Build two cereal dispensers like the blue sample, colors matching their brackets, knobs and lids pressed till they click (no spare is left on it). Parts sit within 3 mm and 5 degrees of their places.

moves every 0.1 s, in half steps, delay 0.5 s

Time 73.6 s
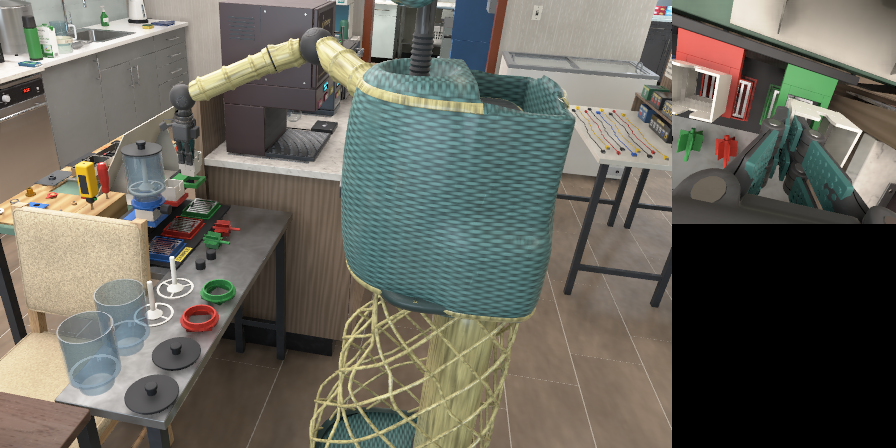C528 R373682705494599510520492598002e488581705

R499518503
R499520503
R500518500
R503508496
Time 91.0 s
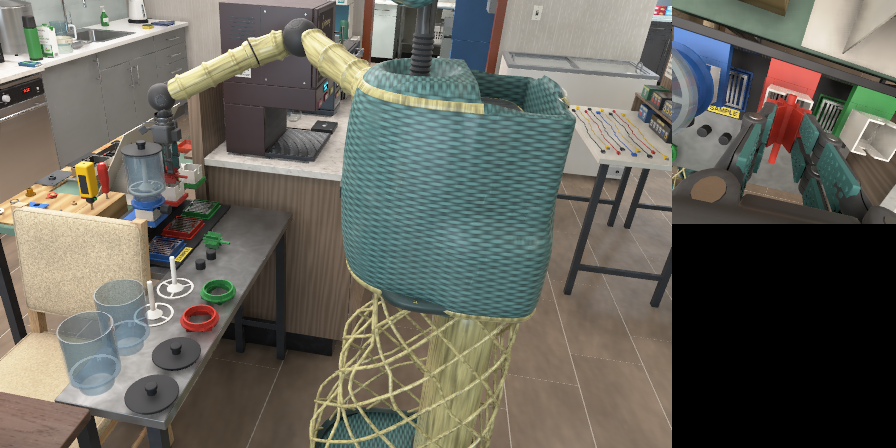C528 R366678676500600499519501598029e475573696

R505520497
R503514496
R501508497
hold
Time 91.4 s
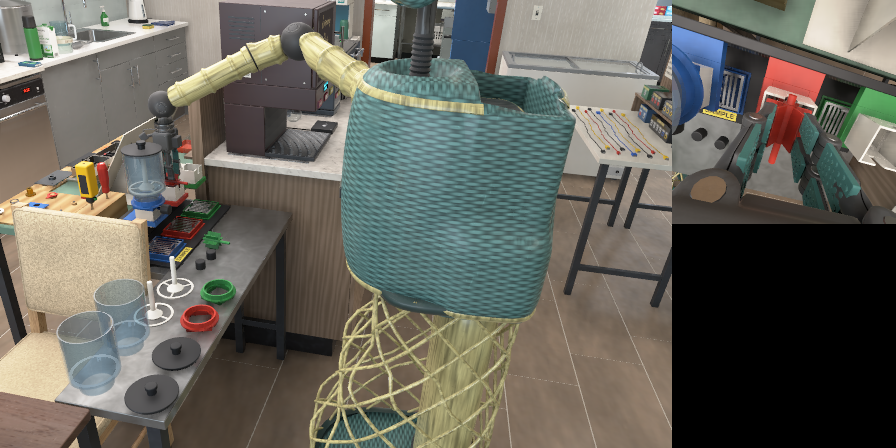C528 R365684676500600499519501598029e474576695

hold
hold
R499498498
hold
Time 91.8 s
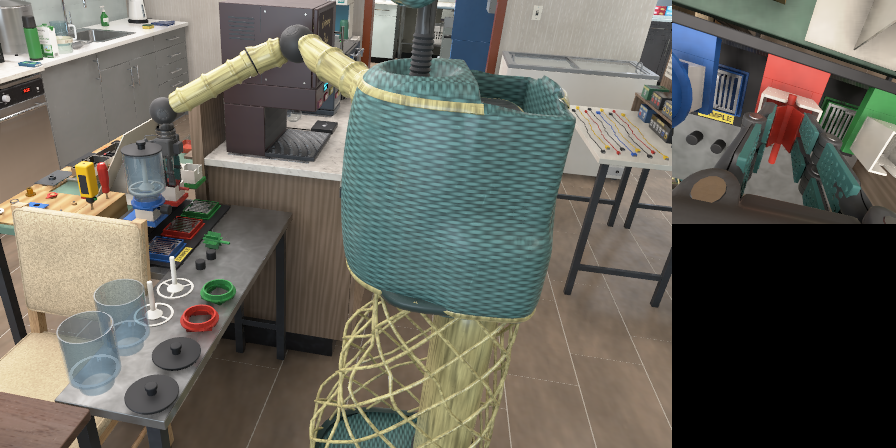C528 R366689676500600499519501598029e473578695

hold
R500500500500500500510
R500498500500500500506
hold
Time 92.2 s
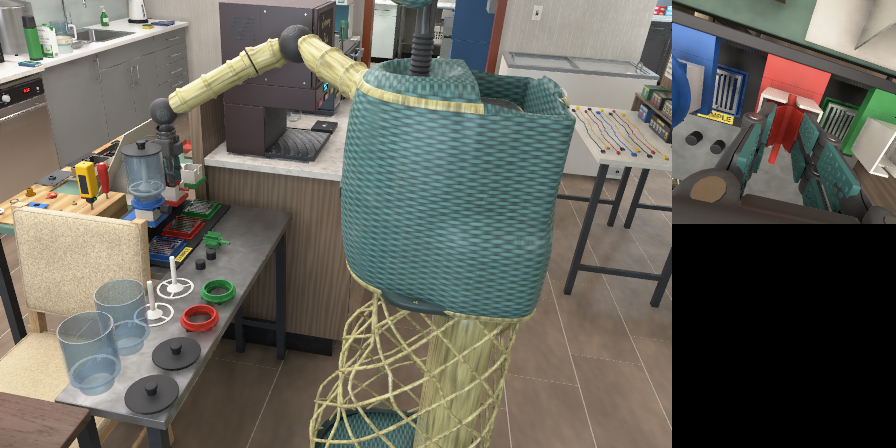C528 R366689676500600499519501598029e473578695

hold
hold
hold
R501482497
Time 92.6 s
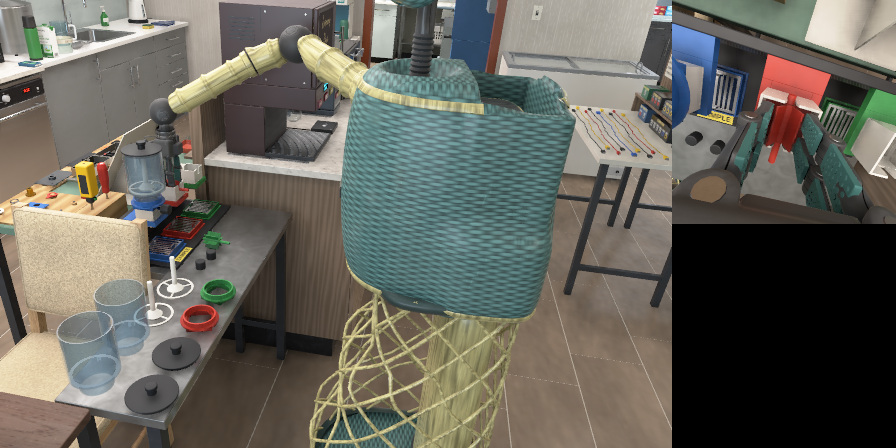C528 R366689676500600499519501598039e472578695

R503462496500500500504
R508454494e517480507
R520460490500502500506e522484511
R535480482e529488517
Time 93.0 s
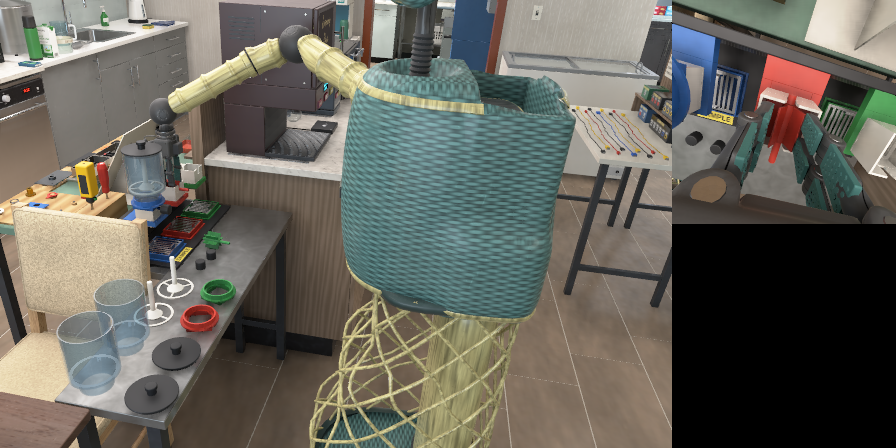C528 R366689676500600499519501598035e472578695

R552504471502502499509e533494519
R571524459502504499500
R585538451499504498509
R585552447499504498500e533508521
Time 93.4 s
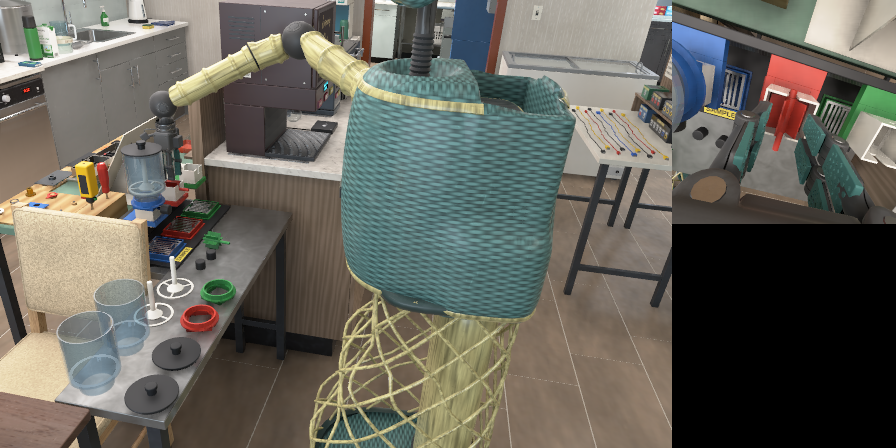C528 R367682675500600499520501598042e474575696

R583564448499504498500e525516518
R575576450499504498500e510520511
R567582452499504498500e501522506
R555586458500504500500e485524497
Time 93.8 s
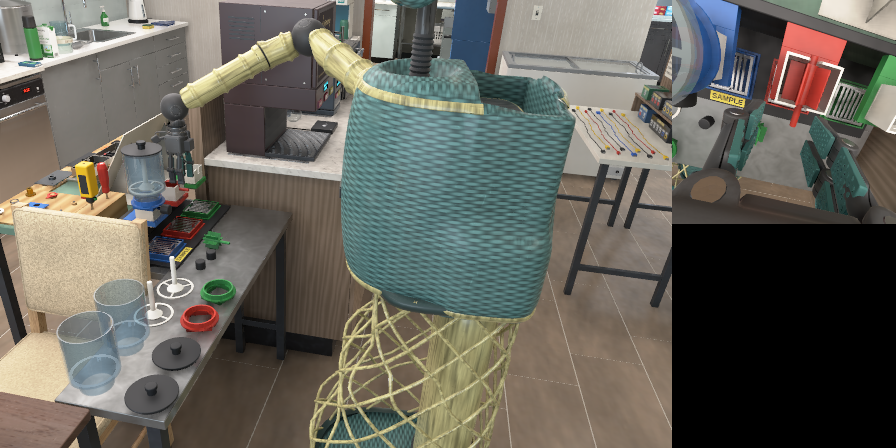C528 R379684669500600500522500598057e482573700

R542586469500504500500e479528495
R527574482e479532495
R511558492
R504530498
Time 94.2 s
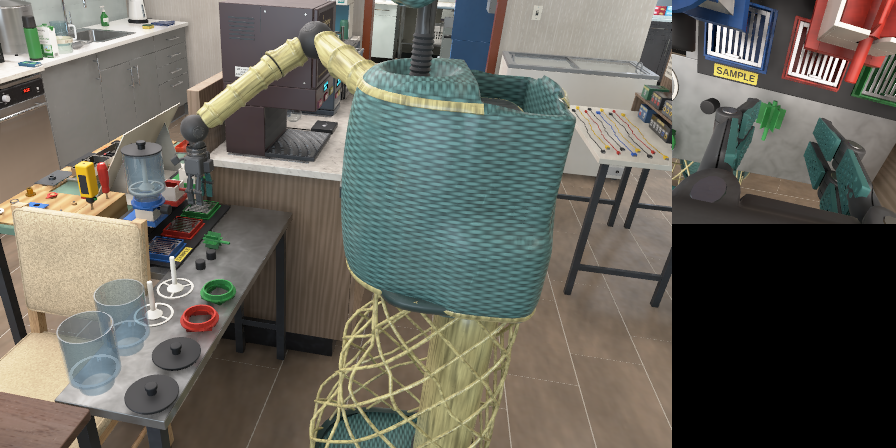C528 R396699658501600500525500597062e487576703

R501508497
hold
hold
R498516501500502500480
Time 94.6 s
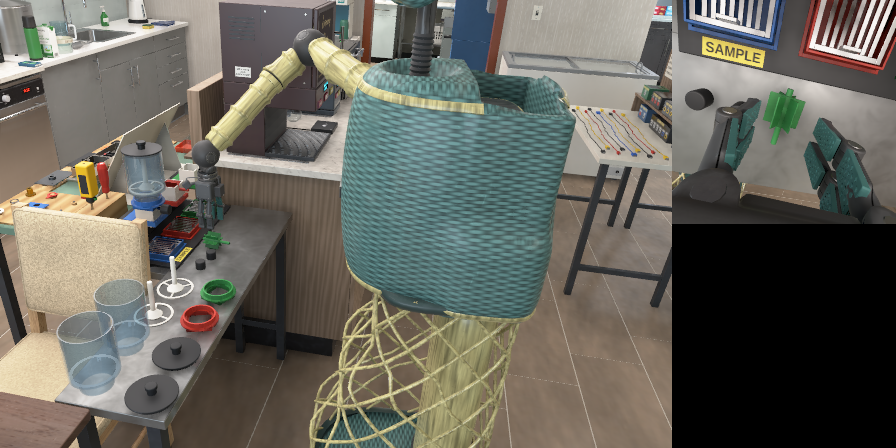C528 R404714652501600500527500596062e483582702

R497530499
R499536498
R499530498
R502518499
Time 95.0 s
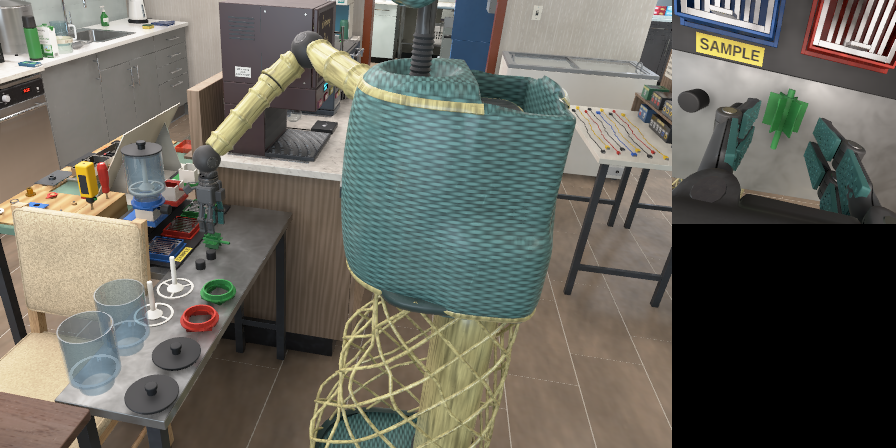C528 R404718652501600500527500596062e481583702

hold
hold
R499498498500500500493
hold
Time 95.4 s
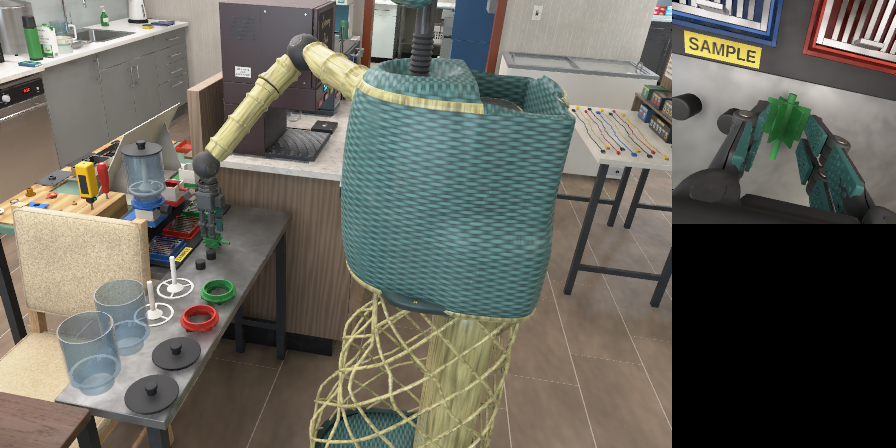C528 R404725652501600500528500596042e478585700

hold
hold
R502498499500500500465
hold
hold
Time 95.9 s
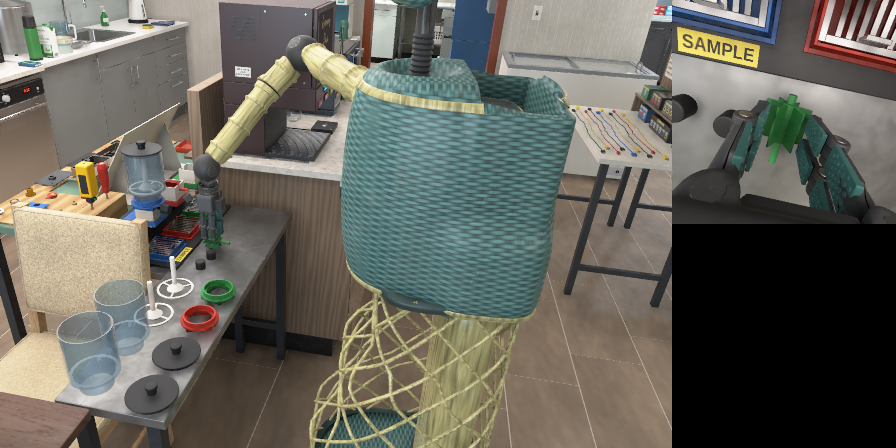C528 R404726652501600500528500596040e477586700

hold
hold
hold
R498474501e513494507
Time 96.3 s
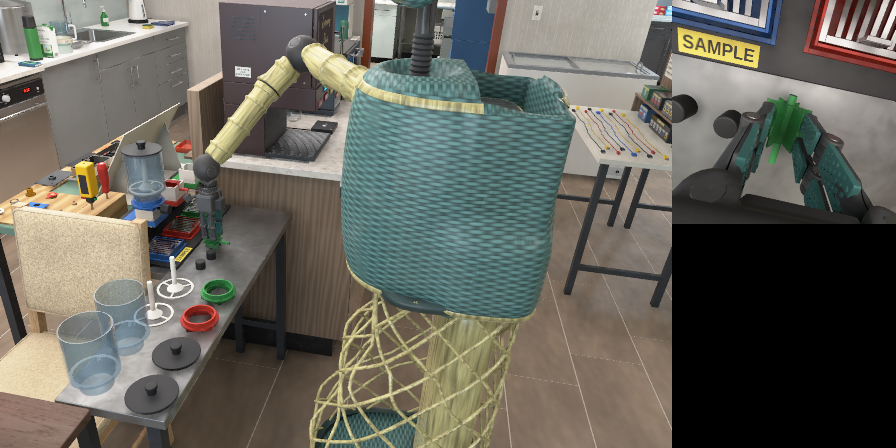C528 R404726652501600500528500596029e477586700

R497444506e531480516
R492420529e545470522
R488410551500498500500e553472524
R480406574500496500500e559474526
R475410585502496499500e555480523
R471412592502496499500e548482518
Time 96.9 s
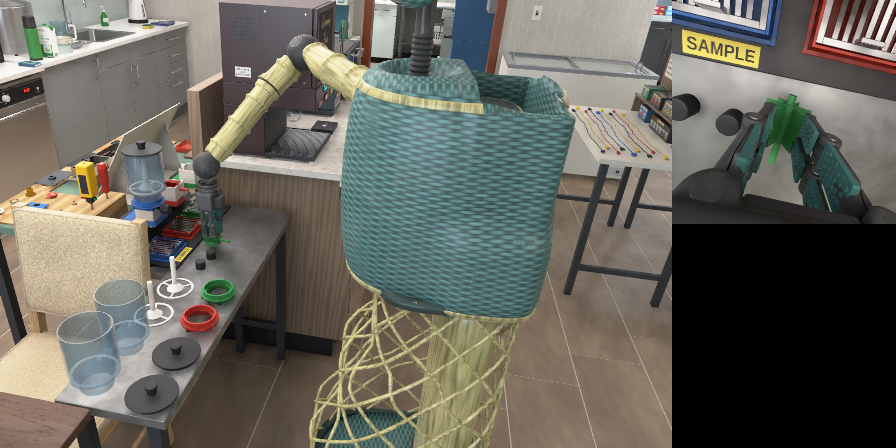C528 R403722652501600500528500596029e478586700

R471414592e539486514
R466414590502496499500e530488509
R459416591e515486503
R453422592502496499500e498486496
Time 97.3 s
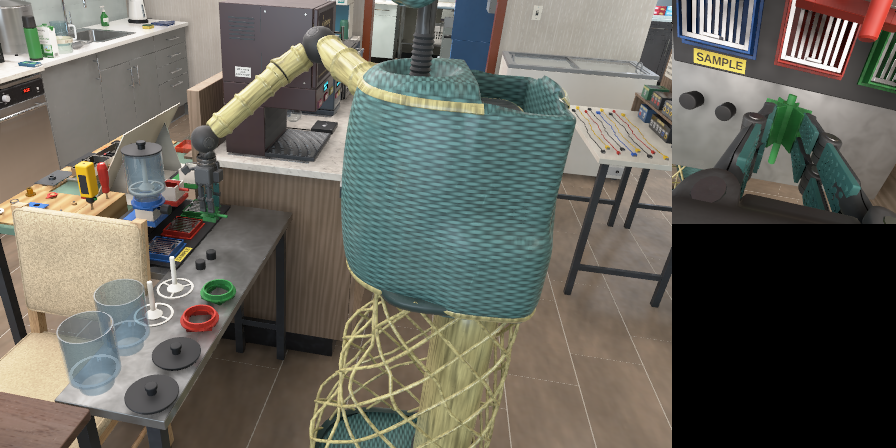C528 R401706662500600499526501596029e490580706

R444430592e484488490
R435444592500496500500
R432458587
R440482567503498501500
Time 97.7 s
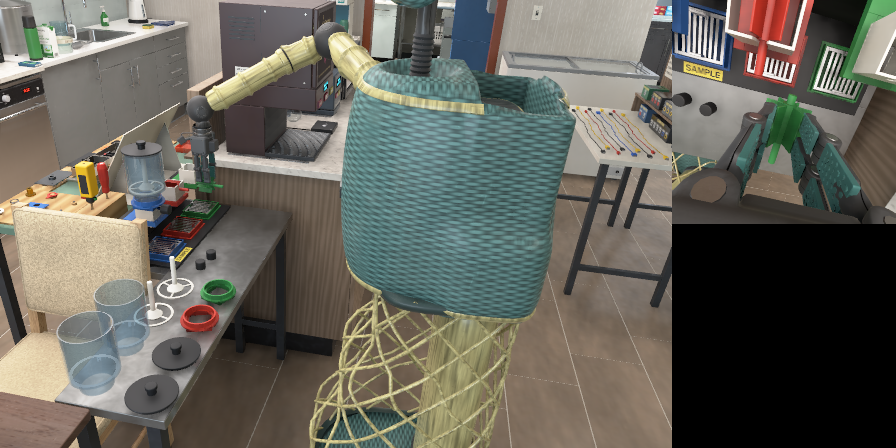C528 R393685684500600499523501597029e499577709

R452504550
R473528530503498501500
R487538514e482524496
R496530502e494520501
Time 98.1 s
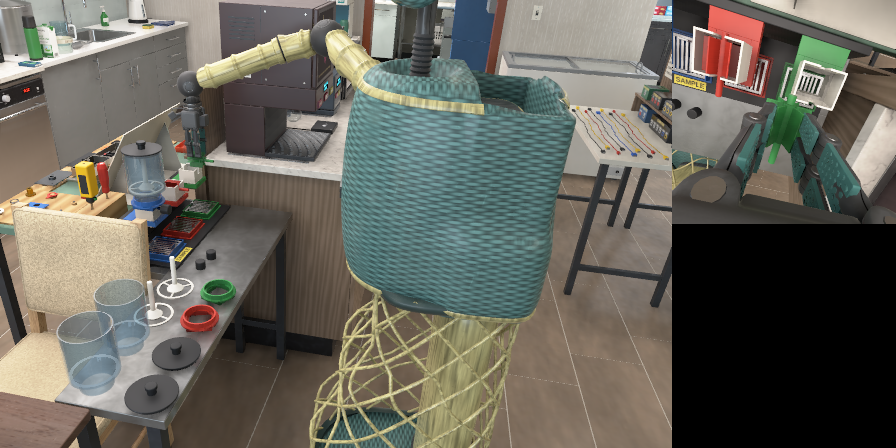C528 R381671704501600498521501598029e496575707

Re500504500
hold
hold
hold
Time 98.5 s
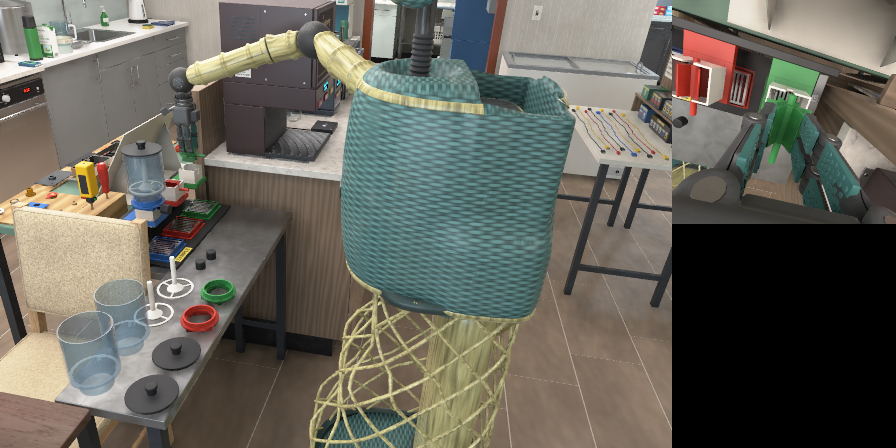C528 R373672714501600499520501598029e486576703

hold
R502502499
R501506497
R501510497
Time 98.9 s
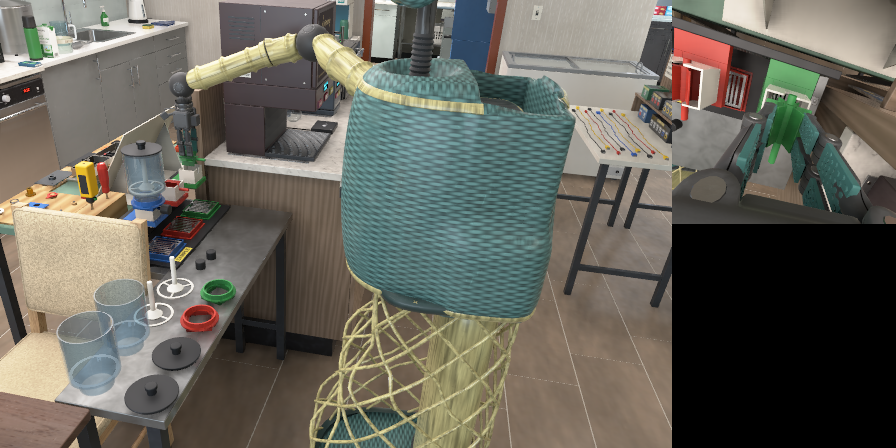C528 R373676714500600500519500598029e485578703

R501512497
R501520497
R501530497
R502534499
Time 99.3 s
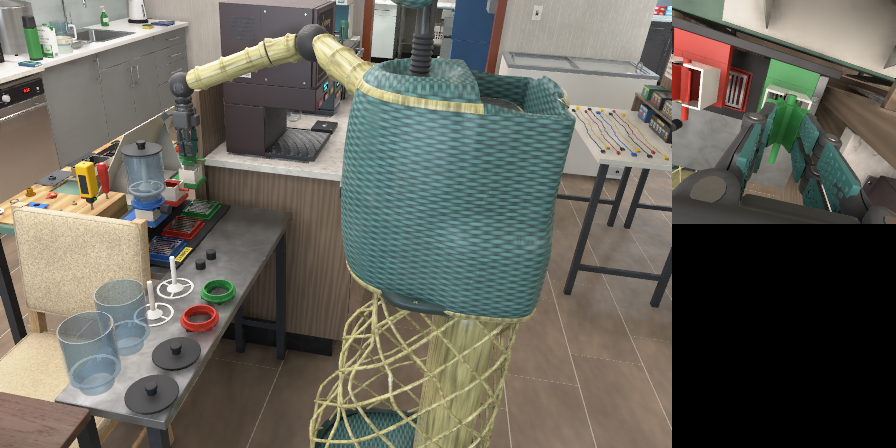C528 R373677714501600500519500598029e485578703

R502532499
R504526498
R504520498
R501512497e501510502
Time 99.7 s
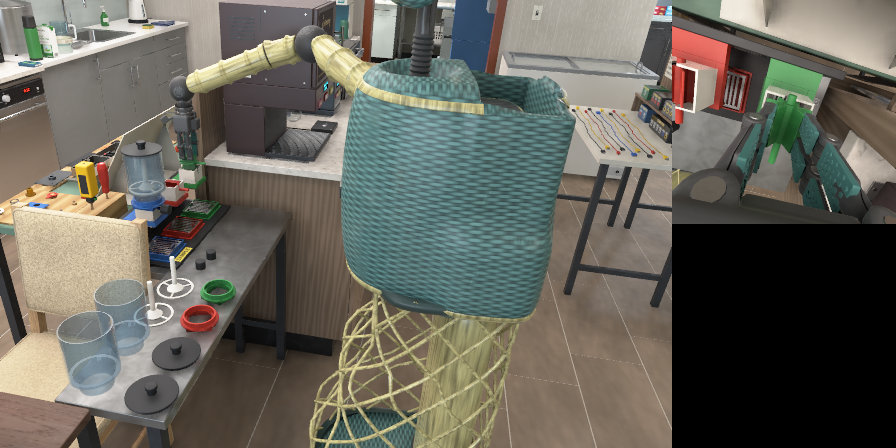C528 R373680714501600500519500598029e484579703

R501508497e502512504
Re501506502
hold
hold
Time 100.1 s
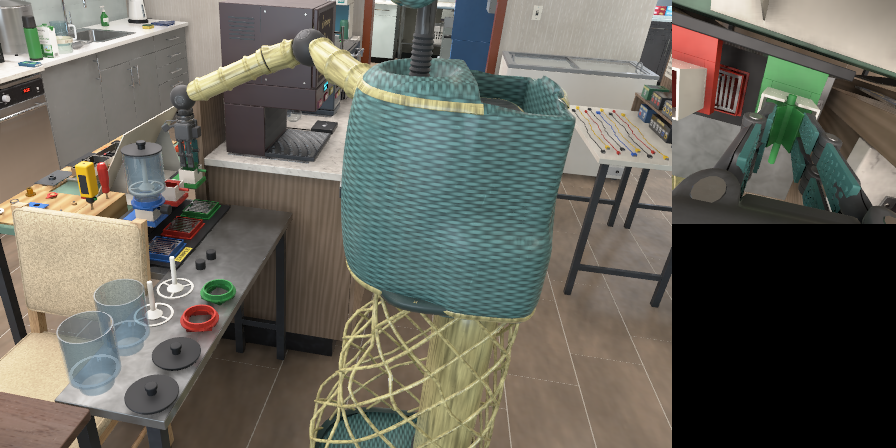C528 R373687714501600500519500598029e483582702

hold
R501500497500500500510
R500500500500500500506
hold
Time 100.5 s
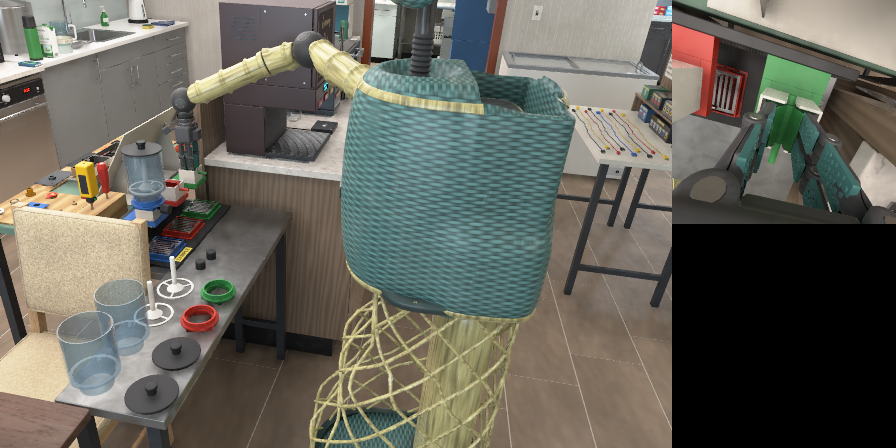C528 R373689714501600500519500598029e482583702

R501498497
hold
hold
hold
R499478498
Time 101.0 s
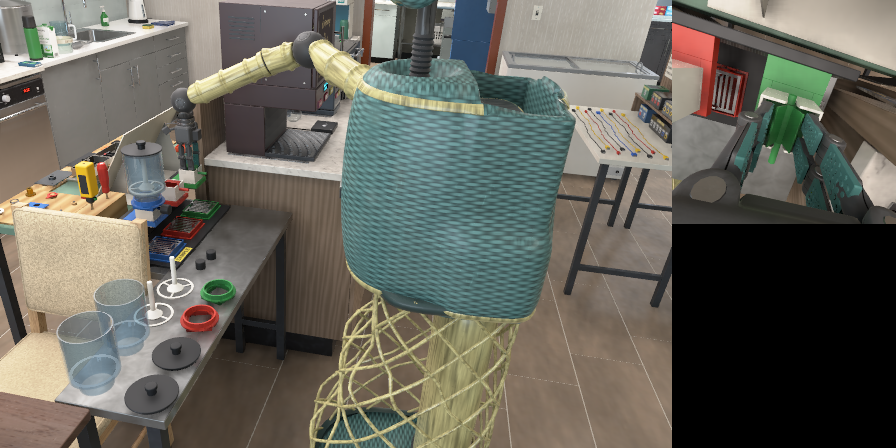C528 R373689714501600500519500598035e482583702

R502458495500500500505
R509452482
R516460465500500500510
R527480439e526482511
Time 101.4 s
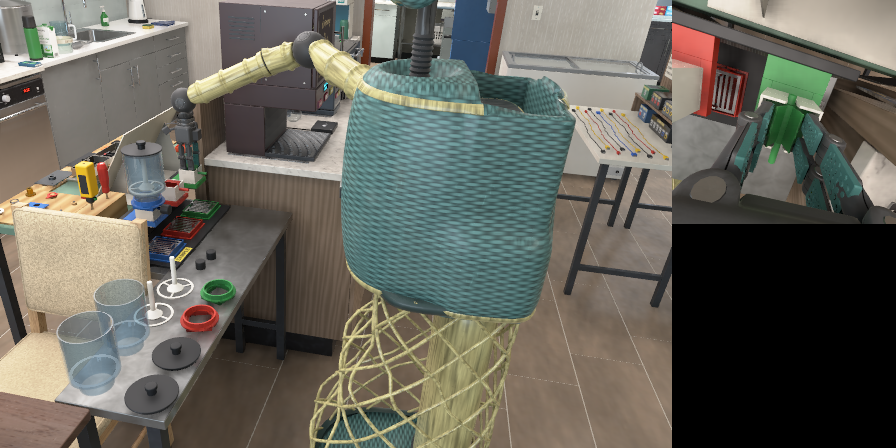C528 R373689714501600500519500598035e482583702

R537502415500500500510e529484512
R546518397e526490511
R549526387499500498505e517494507
R548536385e505496502
